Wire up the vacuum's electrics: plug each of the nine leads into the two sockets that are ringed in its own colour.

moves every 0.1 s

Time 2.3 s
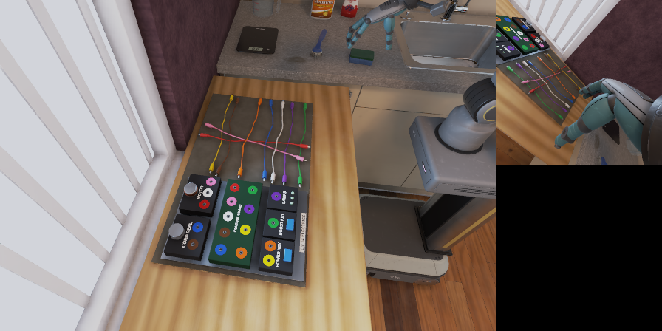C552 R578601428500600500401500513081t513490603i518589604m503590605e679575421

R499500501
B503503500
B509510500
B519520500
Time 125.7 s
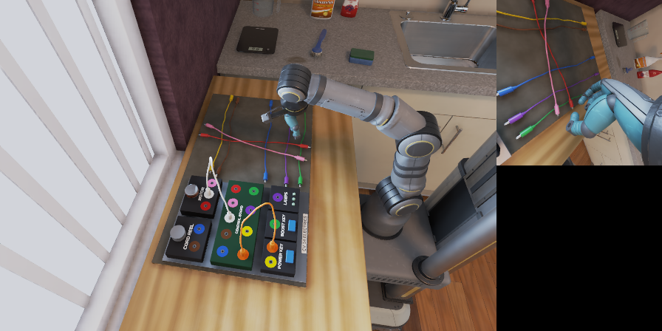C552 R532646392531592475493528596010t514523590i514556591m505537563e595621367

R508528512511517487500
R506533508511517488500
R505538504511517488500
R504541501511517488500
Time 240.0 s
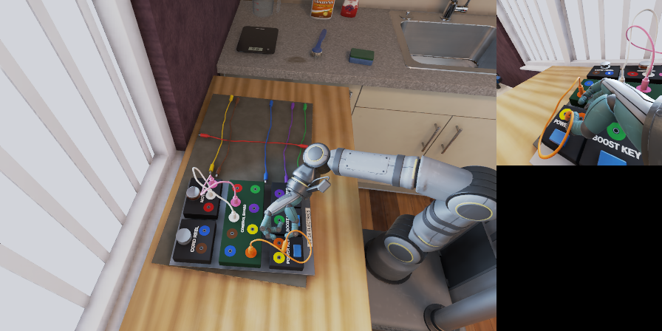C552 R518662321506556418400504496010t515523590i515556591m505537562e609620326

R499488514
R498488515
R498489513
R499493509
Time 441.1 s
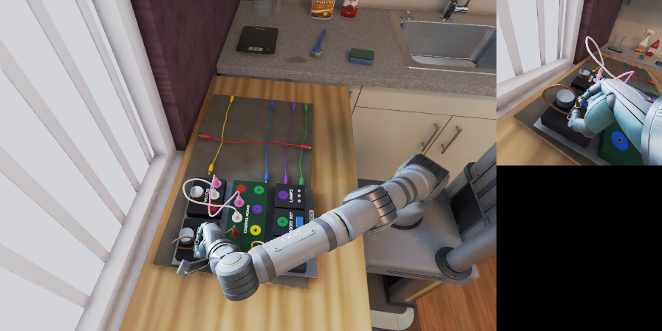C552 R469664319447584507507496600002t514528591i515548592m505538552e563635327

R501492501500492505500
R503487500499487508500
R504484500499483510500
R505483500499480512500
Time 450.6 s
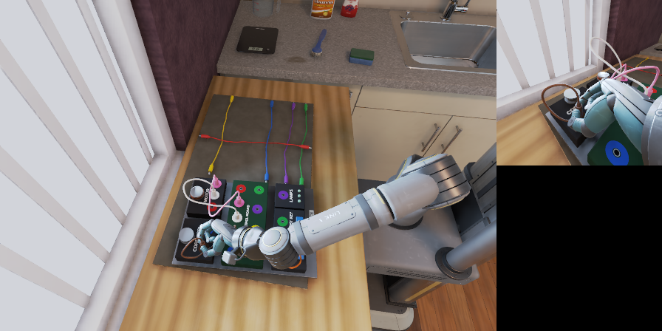C552 R471665318431568476465498594000t515529590i515547592m505536562e585610327

hold
hold
Rm500498503
hold
Rm500499503
Rm500499504
hold
Rm500499504
Rm500499504
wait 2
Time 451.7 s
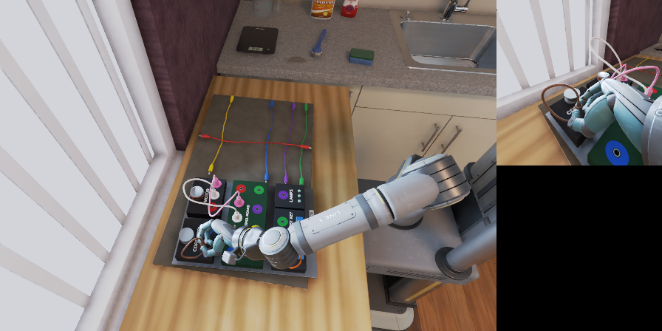C552 R471665318431568476465498594000t515529590i515547592m505531573e585610327

Rm500500504
hold
Rm500500504
Rm499500504
Rm499500504
Rm499501504
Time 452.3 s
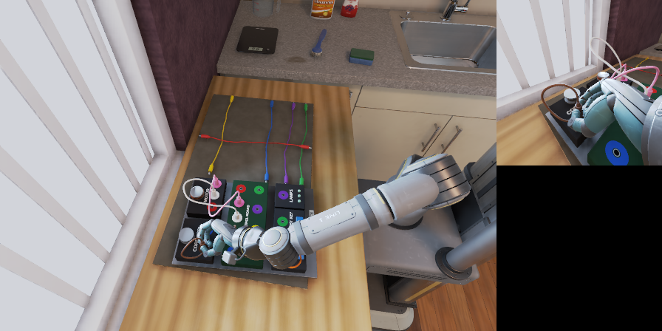C552 R471665318431568476465498594000t515529590i515547592m504530577e585610327

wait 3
Rm501501506
hold
Rm501501507
Rm500502507
Rm499503507
Rm499504508
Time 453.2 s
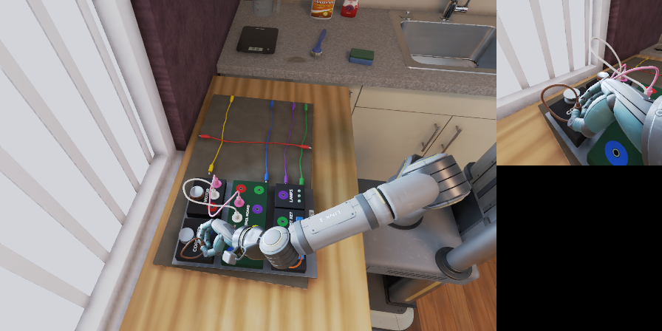C552 R471665318431568476465498594000t515528591i515547593m506530582e586610327

hold
hold
R500500500
hold
R500502500
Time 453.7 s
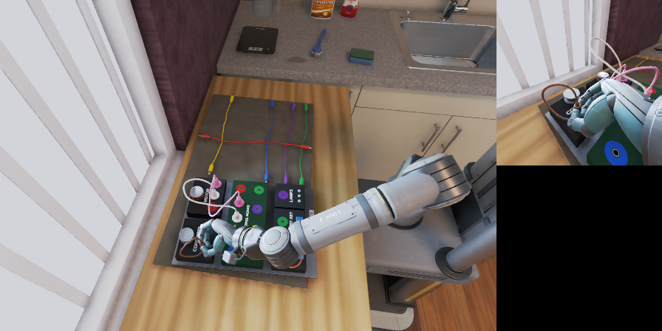C552 R471665318431568476465498594000t516528591i515547593m505530584e586610327

R500503499
R500505499
R500506498
R500506498
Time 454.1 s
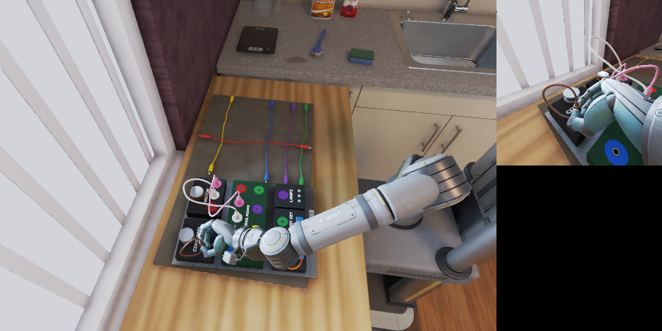C552 R471665318430568476465498594000t516528591i515547593m505531584e585610327

R500507498
R500507498
R500508498
R499508498
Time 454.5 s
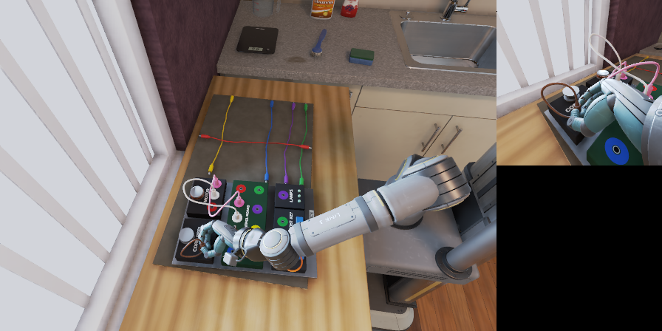C552 R471666318430568476465498594000t516529591i515548593m505531585e585611326

R499508498
R499508498
R499508498
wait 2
R499503499t500507497i502493496m500500501
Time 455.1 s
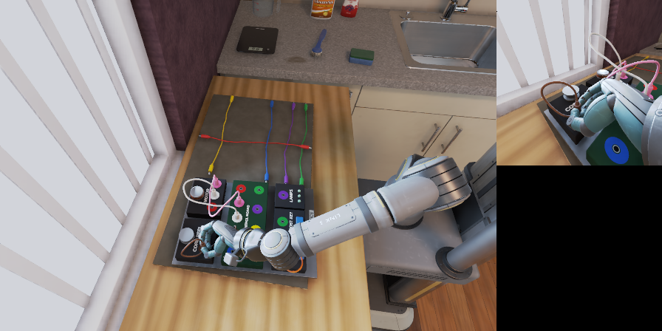C552 R472667318430568476465497594000t517529590i515548593m505531585e585611326

R500499500t499500500i500499500m500501500
R499498501t500499500i500501500m500500499
Rt500498500i499502500m500500499
R500496501t500497500i499502500m500499500
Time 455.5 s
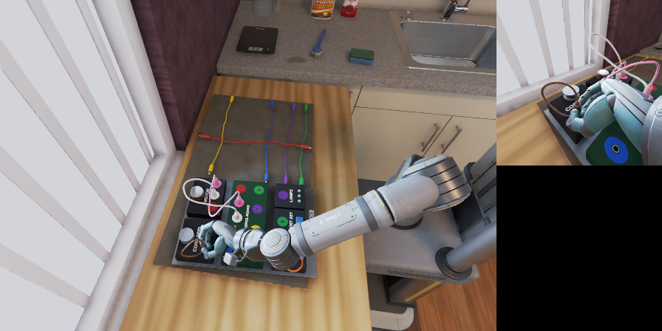C552 R472667318431568476465498594000t517527591i515549593m505531584e586611326

R501492502i499503500m500500499
R502488502t498494500i499508499m500500491
R503484503t498496500i500506499m500503483
R503482503t498499500i500504499
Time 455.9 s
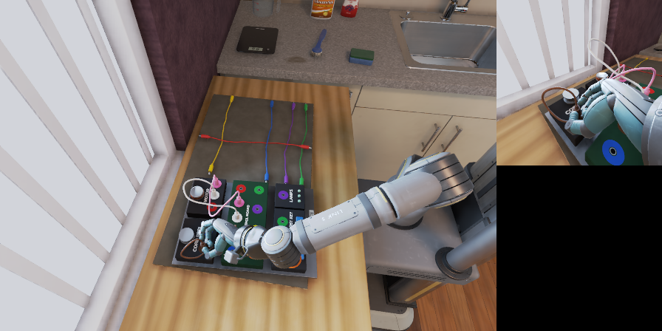C552 R472664318431568476465498594007t516523591i514554593m505531579e587609328

R503482503i500500499m500504489
R503485502t499501500m500502496
R502488502m500502497
Rm500502497
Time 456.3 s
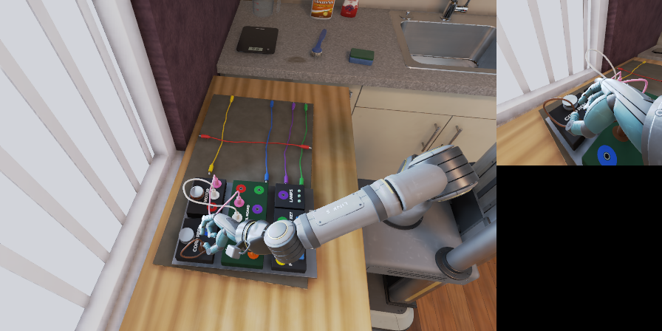C552 R473658319431568476465498594010t514523591i514556592m505535565e588607330

hold
R500499501
hold
hold
R503489502500499500500
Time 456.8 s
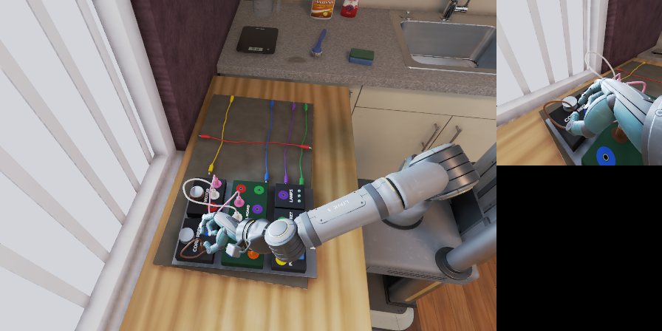C552 R473657319431568476465498594011t514523591i514556592m505537562e588606330

R506476503500498500500
R506457504500495500500
R504444504501493499500
R501435504501491499500
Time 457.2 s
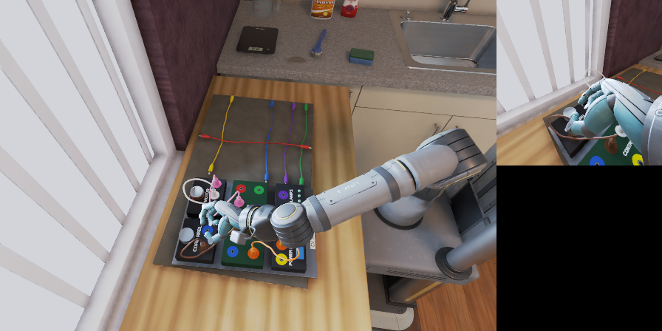C552 R475644319432568472460497592011t514523591i514556592m505537562e591602335

R501433506501490499500
R502438514501488499500
R505447523501486499500
R506462531501482498500
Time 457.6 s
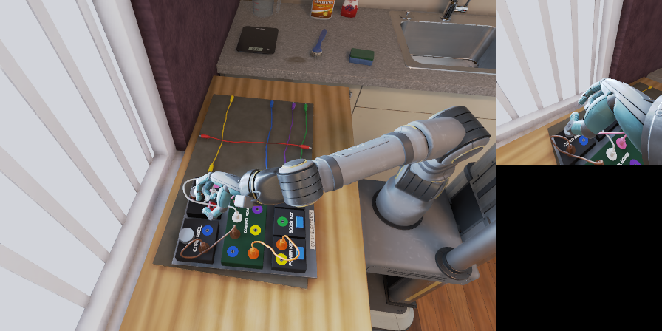C552 R476626322437570466450497586011t514523591i514556592m505537562e594598344

R507475534502479498500
R508487538502477498500
R508494541502477498500
R509500545502477498500
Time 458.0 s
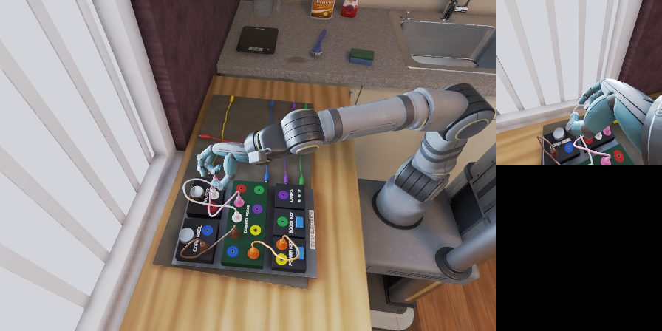C552 R479620335451572451428497569011t514523591i514556592m505537562e599594355

R510503547503476498500
R511504548503476498500
R512505546502476499500
R513506544502476499500
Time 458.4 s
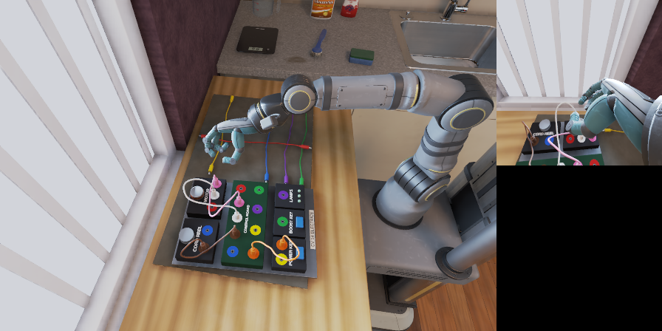C552 R484622350467575443412498548011t514523591i514556592m505537562e602593361

R516508542502476499500
R521511544502478499500
R527516546502481499500
R534522546501484499500
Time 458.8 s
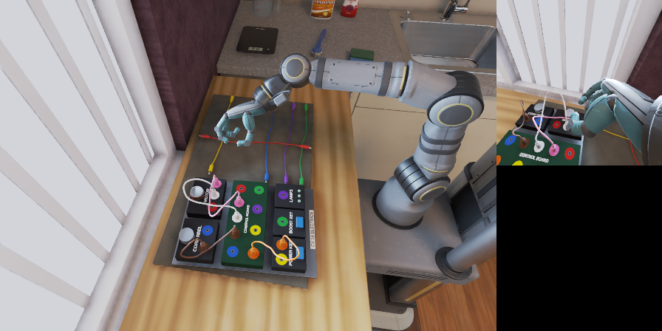C552 R490626363480576438404499529011t514523591i514556592m505537562e600593364

R539526544501485499500
R542531542501486499500
R541536538501487499500
R536545531501489499500
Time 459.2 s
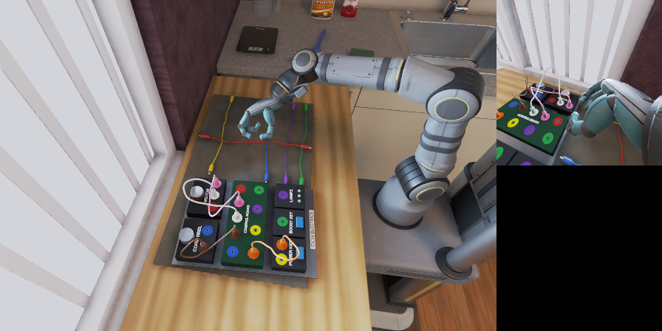C552 R506637378492577437401499511011t514523591i514556592m505537562e602593366

R530553523501492499500
R520561512501495499500
R511564504
R505562497
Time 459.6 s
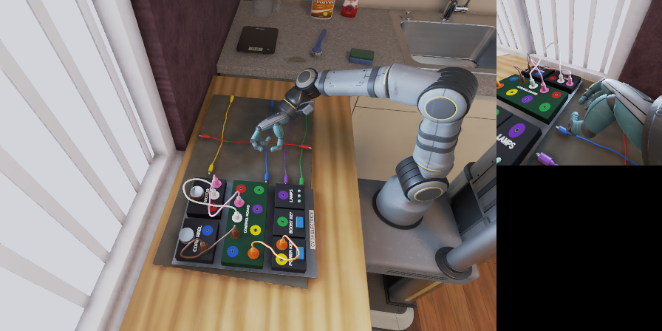C552 R512657382496577437400500506011t514523591i514556592m505537562e599594368

R502555495
R500543495
R500530497
R500517499
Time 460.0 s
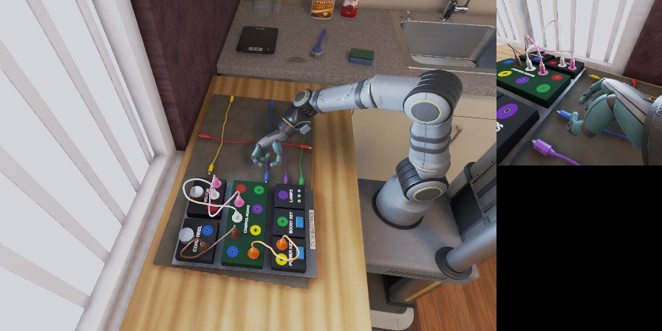C552 R513670380496578437400500505011t514523591i514556592m505537562e593595368

hold
hold
hold
hold
R500503497500501500500
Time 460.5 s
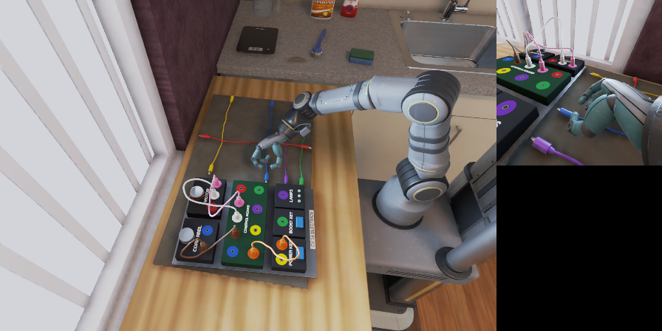C552 R513672380496578437400500506011t514523591i514556592m505537562e592596368

R500506494500502500500
R500509490500503500500
R500511489500504500500
R500512492
